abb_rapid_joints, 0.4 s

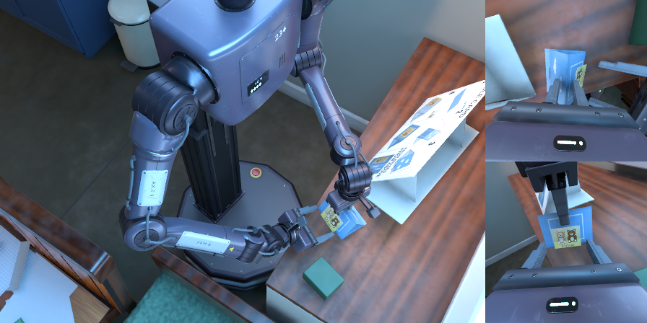R joints 6 37 -60 82 -18 12 -163, 347 -10 41, 28 82 -50, 93 -35 -6, 79. L joints -5 3 -28 91 -6 -85 16, 374 57 62, 0 0 -100, -32 -95 0, 24. Torso joints 881. Base. Camera 567 -520 1425, -33 33 -88, 75 66 -4
T_ROB_R: MoveAbsJ [6.0,36.6,-59.7,81.7,-17.6,11.9,-163.1], vmax, fine, tool0;
T_ROB_R: g_MoveTo 79.4;
T_ROB_L: MoveAbsJ [-5.1,3.4,-28.0,91.4,-6.3,-85.0,15.7], vmax, fine, tool0;
T_ROB_L: g_MoveTo 24.5;
Set_torso [881.0];
Set_base [0.0,0.0,0.0];

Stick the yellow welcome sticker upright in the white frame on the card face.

T_ROB_R: MoveAbsJ [8.4,37.0,-63.3,81.0,-15.7,12.7,-165.0], vmax, fine, tool0;
T_ROB_L: MoveAbsJ [-5.2,3.4,-28.0,91.2,-6.2,-84.9,15.8], vmax, fine, tool0;
T_ROB_L: g_MoveTo 24.0;
